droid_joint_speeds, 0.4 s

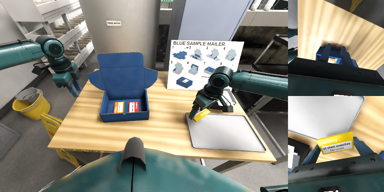R joints 78 65 -94 112 80 -79 22, 407 -293 882, 0 0 -100, -45 89 0, 98. L joints 96 50 -101 89 94 -84 -51, 508 279 961, -1 0 -100, 100 0 -1, 31. Torso joints 408. Base. Head -4 47. Camera 109 -5 1335, 68 -5 -73, -7 -100 0

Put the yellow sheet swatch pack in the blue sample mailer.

[0.11, -0.59, 0.03, -0.15, 0.06, -0.16, -0.26, 0.16, 0.00, 0.00, 0.00, 0.00, 0.00, 0.00, 0.00, 0.72, -0.002, 0.000, 0.000, 0.000, 0.00, 0.00]
